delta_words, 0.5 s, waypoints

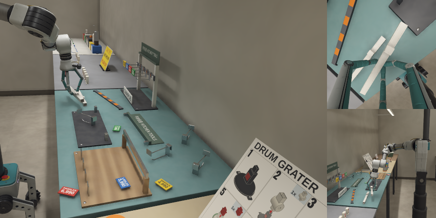R -469 528 1470, 12 99 12, -81 16 -57, 12, tips 0 -18 198, 5 8 195, -3 9 195. Base. Camera 589, 3 37 93, 100 -9 0

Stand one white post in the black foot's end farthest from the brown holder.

R right 82 up 64 near 78 tipaway 14 ccw 26 tipright 30 open 9t500528489i478482487m521480487 B500500500
